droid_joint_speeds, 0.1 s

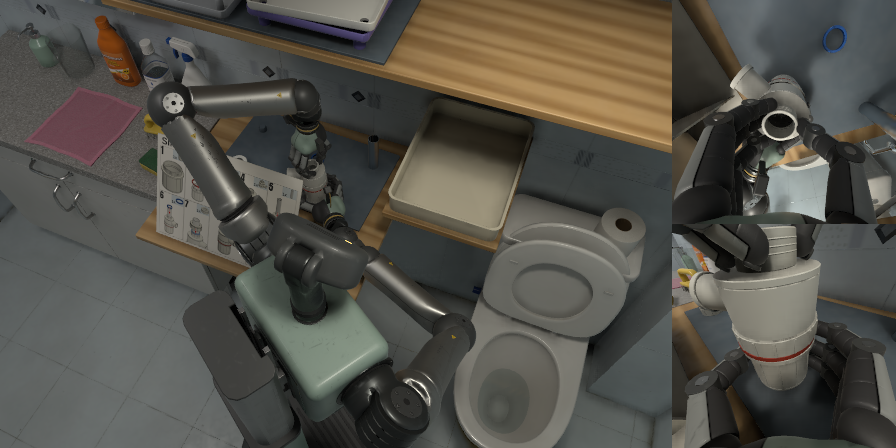R joints 56 -13 -95 93 3 -35 147, 331 446 47, 25 95 -21, 97 -25 2, 61, tips 0 -44 145, 23 37 146, 0 34 146, -23 34 146. L joints 16 134 -10 128 -67 38 -50, 330 454 146, 0 0 -100, 100 8 0, 33, tips 0 21 144, 23 -16 145, 0 -29 147, -23 -15 145. Torso joints 595. Base. Camera -128 -430 1339, 28 48 -83, 83 -56 -4

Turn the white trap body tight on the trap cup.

[0.00, 0.00, 0.00, 0.00, 0.00, 0.00, 0.00, 0.64, 0.000, 0.000, 0.000, 0.000, 0.000, 0.000, 0.000, 0.000, 0.000, 0.000, 0.000, 0.000, -0.09, 0.08, 0.04, 0.00, 0.05, -0.03, -0.66, 0.85, 0.000, 0.000, 0.000, 0.000, 0.000, 0.000, 0.000, 0.000, 0.000, 0.000, 0.000, 0.000, 0.000, 0.000, 0.000, 0.00]
